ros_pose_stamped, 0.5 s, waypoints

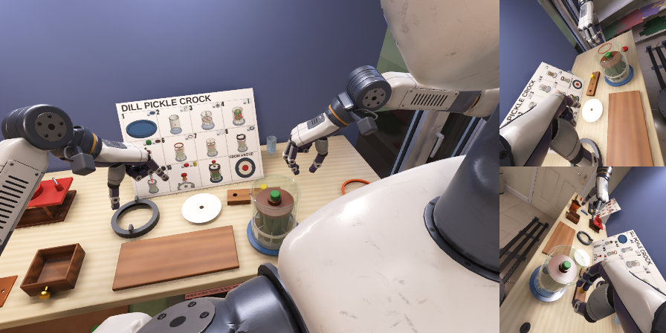R 423 -108 201, 0 0 -100, 45 89 0, 23, tips 15 28 124, 24 66 126, 6 66 125, -10 40 66, -21 39 60. L 487 264 217, 1 0 -100, -38 92 -1, 71, tips 16 12 123, 15 -105 124, 6 -44 74, -10 -40 66, -21 -39 60. Base. Camera 2 203 621, 72 -29 -63, -39 -92 -2
right_pose: {position: {x: 0.4234, y: -0.1075, z: 0.2007}, orientation: {x: 0.232, y: 0.973, z: 0.001, w: 0.002}}
right_gripper: {position: 0.0226}
right_thumb: {thumb_x: 0.0154, thumb_y: 0.0280, thumb_z: 0.1239}
right_index: {index_x: 0.0238, index_y: 0.0657, index_z: 0.1257}
right_middle: {middle_x: 0.0060, middle_y: 0.0656, middle_z: 0.1250}
right_ring: {ring_x: -0.0098, ring_y: 0.0399, ring_z: 0.0662}
right_little: {little_x: -0.0214, little_y: 0.0391, little_z: 0.0595}
left_pose: {position: {x: 0.4874, y: 0.2638, z: 0.2173}, orientation: {x: -0.196, y: 0.981, z: -0.002, w: 0.004}}
left_gripper: {position: 0.0714}
left_thumb: {thumb_x: 0.0155, thumb_y: 0.0118, thumb_z: 0.1228}
left_index: {index_x: 0.0155, index_y: -0.1053, index_z: 0.1239}
left_middle: {middle_x: 0.0064, middle_y: -0.0438, middle_z: 0.0742}
left_ring: {ring_x: -0.0099, ring_y: -0.0400, ring_z: 0.0662}
left_little: {little_x: -0.0213, little_y: -0.0389, little_z: 0.0598}
base: {forward: 0.0000, left: 0.0000, turn_left: 0.000}

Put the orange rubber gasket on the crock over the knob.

right_pose: {position: {x: 0.4325, y: -0.2622, z: 0.1340}, orientation: {x: 0.232, y: 0.973, z: -0.001, w: 0.000}}
right_thumb: {thumb_x: 0.0151, thumb_y: 0.0278, thumb_z: 0.1239}
right_index: {index_x: 0.0242, index_y: 0.0659, index_z: 0.1257}
right_middle: {middle_x: 0.0069, middle_y: 0.0649, middle_z: 0.1248}
right_ring: {ring_x: -0.0099, ring_y: 0.0399, ring_z: 0.0663}
right_little: {little_x: -0.0213, little_y: 0.0391, little_z: 0.0597}
left_pose: {position: {x: 0.4875, y: 0.2644, z: 0.2168}, orientation: {x: -0.196, y: 0.981, z: -0.001, w: 0.003}}
left_gripper: {position: 0.0713}
left_index: {index_x: 0.0161, index_y: -0.1058, index_z: 0.1239}
left_middle: {middle_x: 0.0064, middle_y: -0.0430, middle_z: 0.0735}
left_little: {little_x: -0.0211, little_y: -0.0390, little_z: 0.0598}
base: {forward: 0.0000, left: -0.0001, turn_left: 0.000}
